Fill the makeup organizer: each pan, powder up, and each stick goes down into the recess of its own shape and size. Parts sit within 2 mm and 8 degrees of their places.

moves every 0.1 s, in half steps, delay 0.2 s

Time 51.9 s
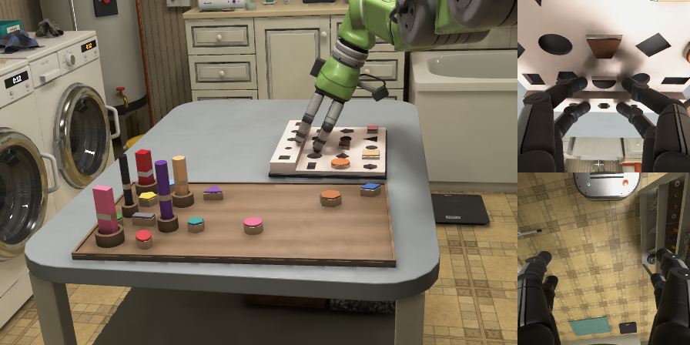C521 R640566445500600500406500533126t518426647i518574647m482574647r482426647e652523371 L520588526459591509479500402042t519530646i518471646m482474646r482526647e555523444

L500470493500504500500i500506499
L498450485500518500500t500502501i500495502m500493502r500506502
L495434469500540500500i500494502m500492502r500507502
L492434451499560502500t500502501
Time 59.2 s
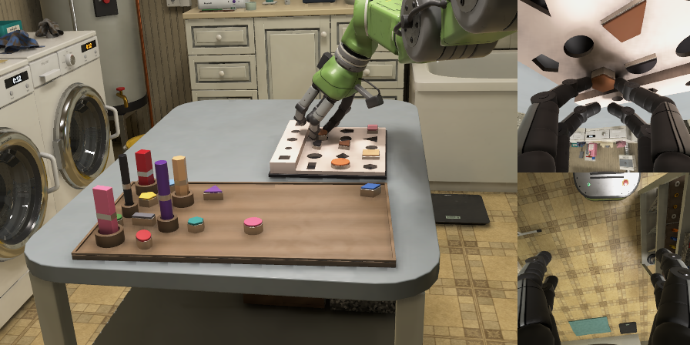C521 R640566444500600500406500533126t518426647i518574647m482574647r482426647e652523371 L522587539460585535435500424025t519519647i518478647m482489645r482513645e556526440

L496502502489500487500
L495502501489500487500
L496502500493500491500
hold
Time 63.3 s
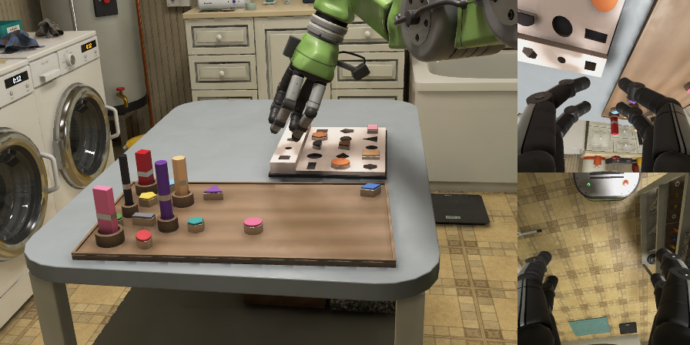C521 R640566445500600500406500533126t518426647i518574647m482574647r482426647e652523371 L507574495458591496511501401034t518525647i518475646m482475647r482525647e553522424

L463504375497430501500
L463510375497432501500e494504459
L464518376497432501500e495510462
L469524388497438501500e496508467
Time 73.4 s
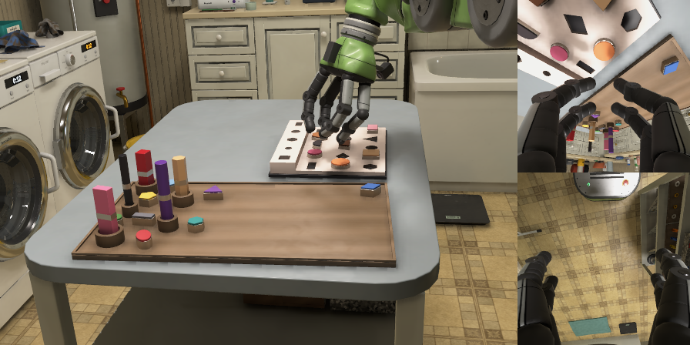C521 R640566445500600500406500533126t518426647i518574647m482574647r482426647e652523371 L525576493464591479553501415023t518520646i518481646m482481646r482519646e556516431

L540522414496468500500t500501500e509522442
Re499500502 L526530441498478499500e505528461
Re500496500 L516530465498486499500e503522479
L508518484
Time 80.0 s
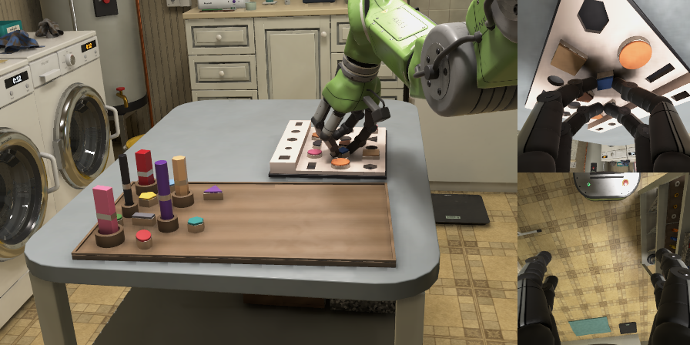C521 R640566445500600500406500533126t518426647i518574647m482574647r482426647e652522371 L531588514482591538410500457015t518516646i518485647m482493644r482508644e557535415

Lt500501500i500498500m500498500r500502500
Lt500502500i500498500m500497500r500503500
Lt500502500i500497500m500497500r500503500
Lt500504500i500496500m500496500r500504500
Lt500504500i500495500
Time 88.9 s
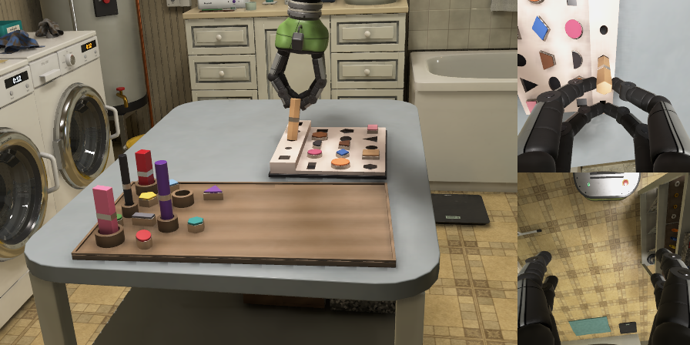C521 R640566444500600500406500533126t518426647i518574647m482574647r482426647e652522371 L514574535489599504403488519013t518514646i518485646m482495644r482506644e542506458

L491494483515500486500
L496494491
hold
hold
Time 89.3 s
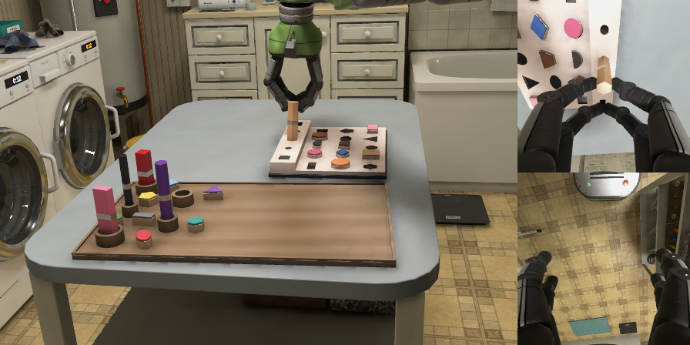C521 R640566445500600500406500533126t518426647i518574647m482574647r482426647e652522371 L513574533496599513402494518013t518514646i518485646m482495644r482506644e540511451

L503500499
hold
L498502492505500496500
L490508485514500488500
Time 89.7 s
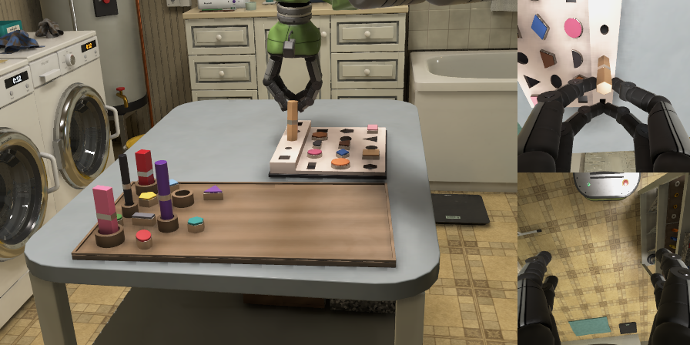C521 R640566445500600500406500533126t518426647i518574647m482574647r482426647e652522371 L513574533497599514402495518013t518514646i518485646m482495644r482506644e540511451

L490514482517500487500
L494512490
L499508497504500498500
hold
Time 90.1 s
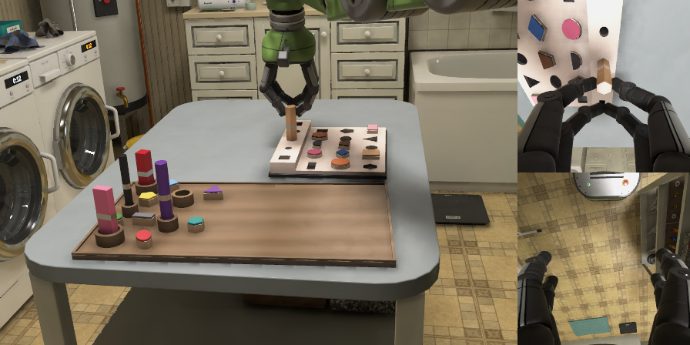C521 R640566445500600500406500533126t518426647i518574647m482574647r482426647e652522371 L511576532503598521402499518013t518514646i518485646m482495644r482506644e539515447

hold
L502498497
hold
Lt500494498i500508498m500504499r500496499
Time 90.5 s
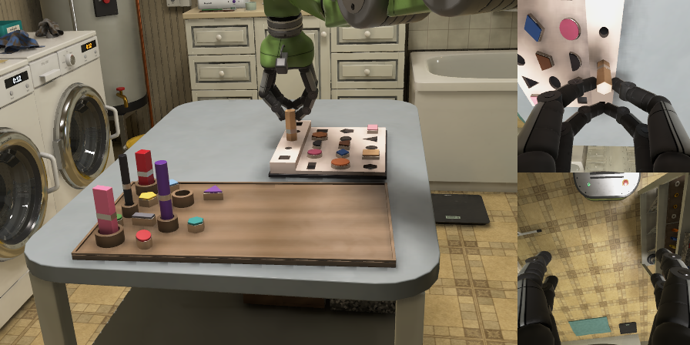C521 R640566445500600500406500533126t518426647i518574647m482574647r482426647e652522371 L511577532504597522402500518013t518514646i518485646m482495644r482506644e538516446

Lt501500500i500501500m500501500r500499500
Lt500501500i500499500m500499500r500501500
Lt500502500i500499500m500498500r500502500
Lt500502499i500498499m500498499r500502499
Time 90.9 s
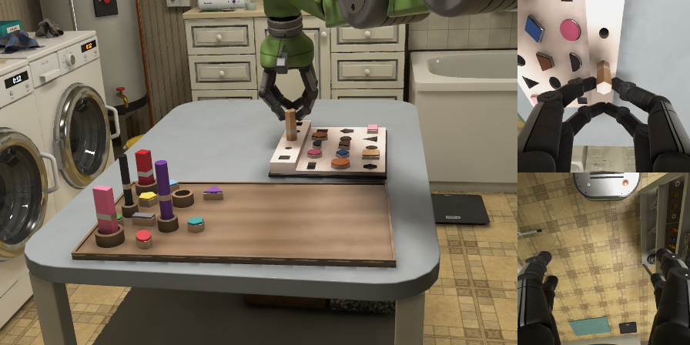C521 R640566445500600500406500533126t518426647i518574647m482574647r482426647e652522371 L511577531504597522402500518015t519515647i518484647m482494644r482507644e538516446

Lt500503500i500498500m500497500r500503500
Lt500506500i500493500m500489501r500510501
Lt500505500i500495500m500488502r500511502
Lm500489502r500510502
hold
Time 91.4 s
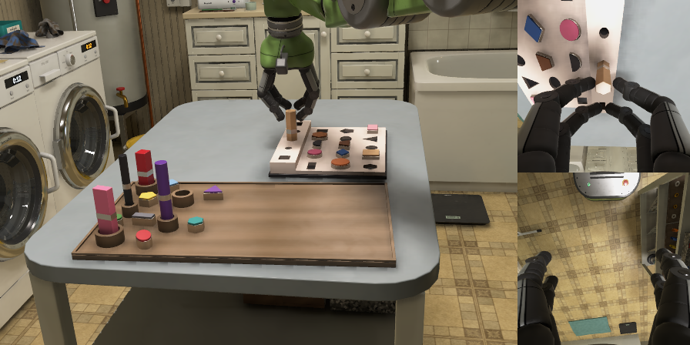C521 R640566445500600500406500533126t518426647i518574647m482574647r482426647e652522371 L511577532504597522402500518023t519520647i518481647m482489644r482512644e538516446

Lr500503501
hold
hold
L502496497m500499500r500501500
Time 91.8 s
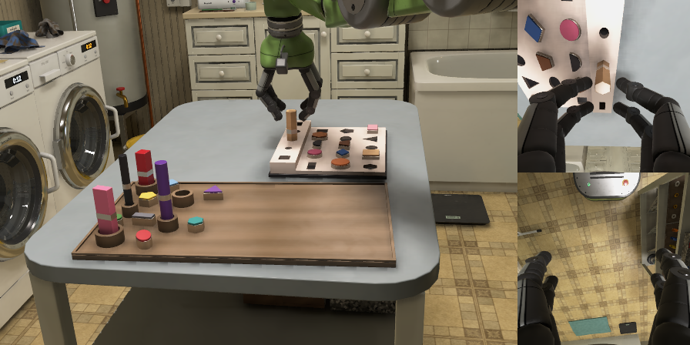C521 R640566445500600500406500533126t518426647i518574647m482574647r482426647e652522371 L511577532504597522402500518029t519523646i518478646m482479646r482522646e538516446

L502486497
L500468496e499494502
L493448491500504500500e496488500
L484436484497508501500e490482501
L466444468497516501500
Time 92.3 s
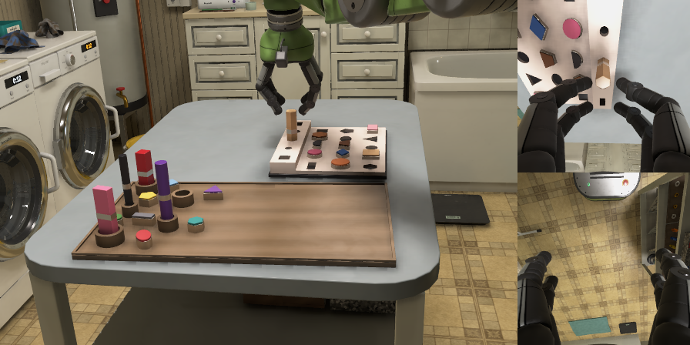C521 R640566445500600500406500533126t518426647i518574647m482574647r482426647e652522371 L511573531504597522402500518029t519523646i518478646m482478646r482522646e538516446

L441468446497526501500
L422492428495534501500
L409504418495538501500
L405510413493542503500
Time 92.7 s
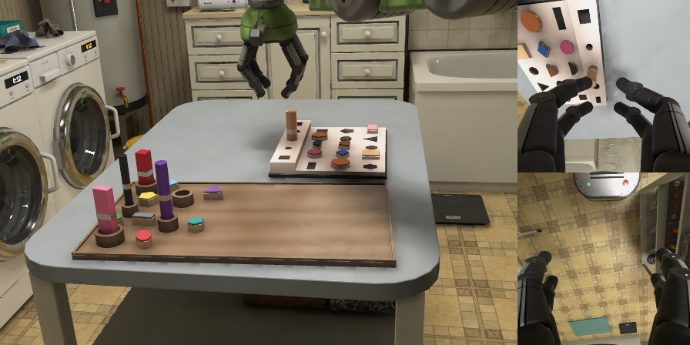C521 R640566445500600500406500533126t518426647i518574647m482574647r482426647e652522371 L504564525506598521404499529029t519523646i518478646m482478646r482522646e535514444

L404516410493544503500
L406516411493542503500
L408520412495542504500
L417528420497538505500
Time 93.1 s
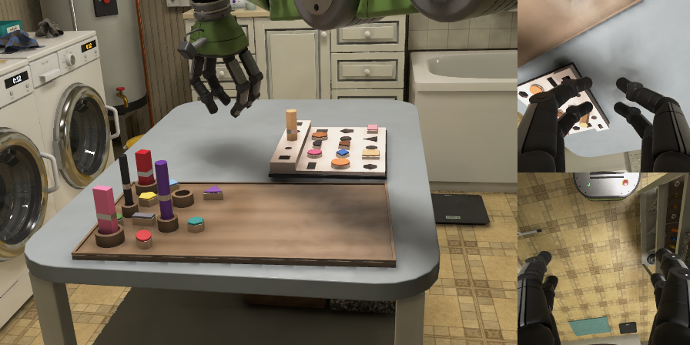C521 R640566445500600500406500533126t518426647i518574647m482574647r482426647e652522371 L482567506510599514419500559029t519523646i518478646m482478646r482523646e526514438

L431536433497530505500
L453540453497520505500
L476540474498512503500
L494530490
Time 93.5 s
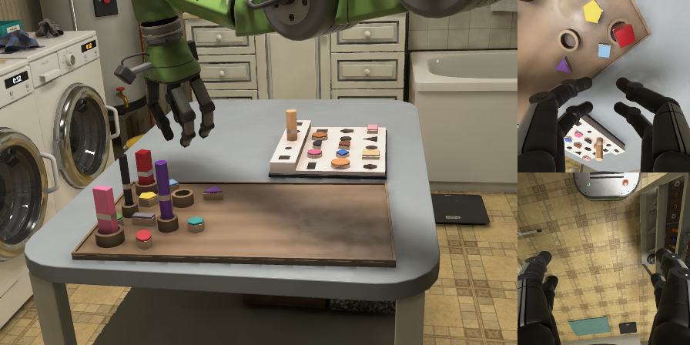C521 R640566445500600500406500533126t518426647i518574647m482574647r482426647e652522371 L466574490510599509436500577029t519523646i518478646m482478646r482523646e517516433

hold
L502500497
hold
hold
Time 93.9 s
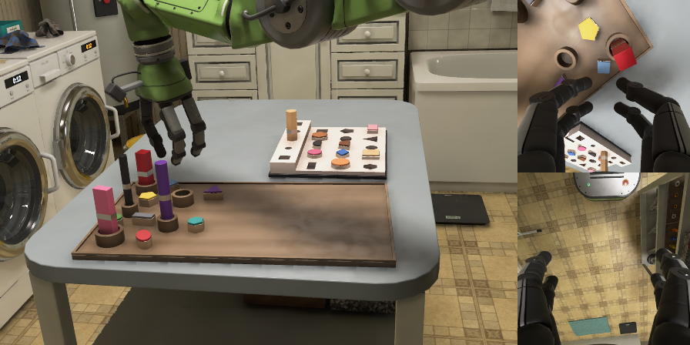C521 R640566445500600500406500533126t518426647i518574647m482574647r482426647e652522371 L464579489510599508439500579029t519523646i518478646m482478646r482523646e515518432

L501498498
L501502498
L501520498
L502538497500502500500
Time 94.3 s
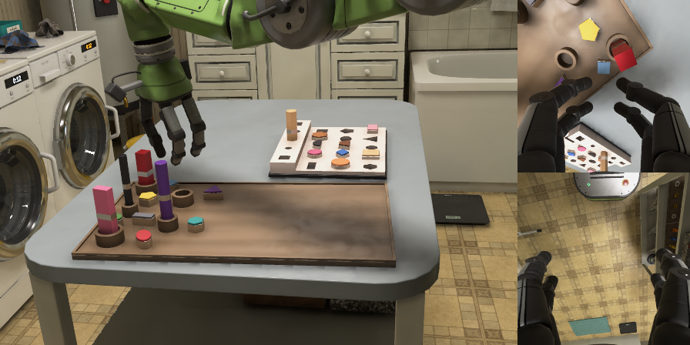C521 R640566445500600500406500533126t518426647i518574647m482574647r482426647e652522371 L464579488510599508439500579029t519523646i518478646m482478646r482523646e515518432

L504542498
L502534497
L501522498
L502514497
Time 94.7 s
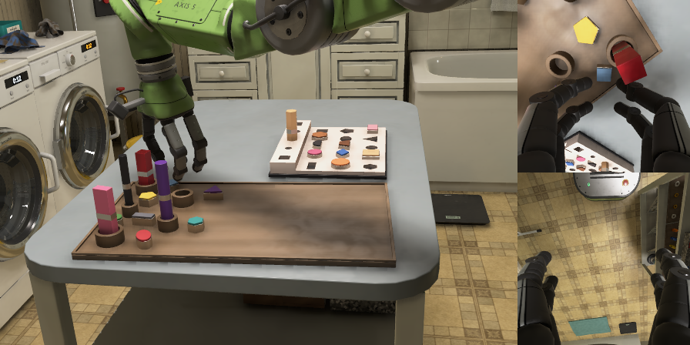C521 R640566445500600500406500533126t518426647i518574647m482574647r482426647e652522371 L464587489510599507440500580029t519523646i518478646m482478646r482523646e515520432

L501508498
L502506497
hold
hold
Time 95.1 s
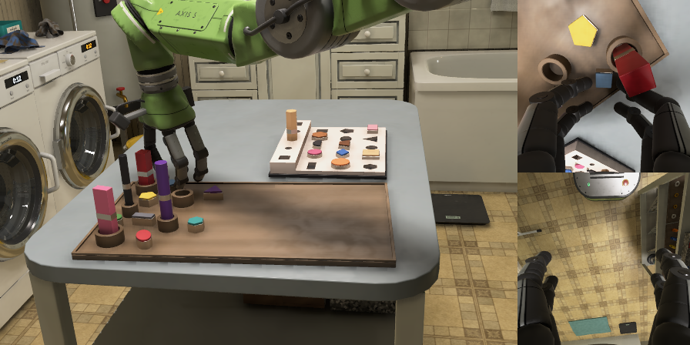C521 R640566445500600500406500533126t518426647i518574647m482574647r482426647e652522371 L464590489510599507439500580029t519523646i518478646m482478646r482523646e515521432

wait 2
Lt500498500i500502500m500502500r500497500
Lt500492500i500508500m500507500r500492500
Lt500499500i500502500m500501500r500498500
Lt500496499i500507498m500507498r500493498
Lt500496500i500504500m500503500r500496500
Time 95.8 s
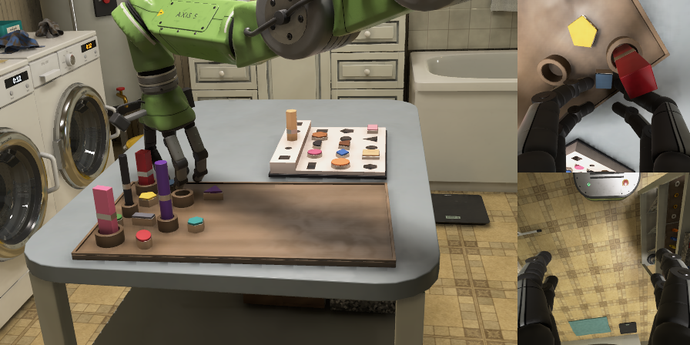C521 R640566445500600500406500533126t518426647i518574647m482574647r482426647e652522371 L464590488510599507439500580024t519520646i518480647m482480646r482520647e515521432

Lm500503501
Lt500502500i500498500m500502501r500497501
Lm500504501
Lt500495498i500507498m500504498r500496498
Lt500492498i500510497m500506497r500494497
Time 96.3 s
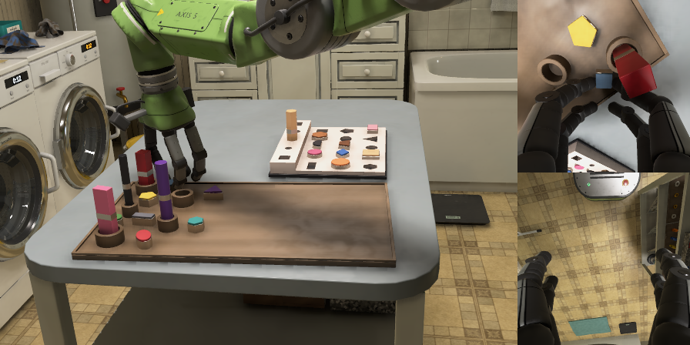C521 R640566445500600500406500533126t518426647i518574647m482574647r482426647e652522371 L464590488510599507439500580020t519518647i518482647m482485647r482513647e515521432

L501498498
Lm500502499
L502494497
L504478498
L509460496
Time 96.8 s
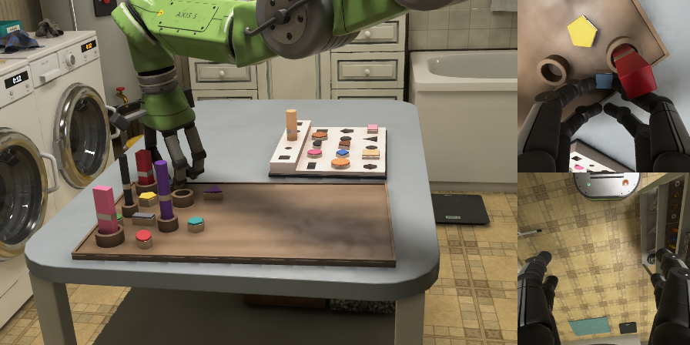C521 R640566445500600500406500533126t518426647i518574647m482574647r482426647e652522371 L464590489510599507439500580017t519516646i518484646m482491644r482508644e515521432

L528452496
L553458492
L587476491
L609496488
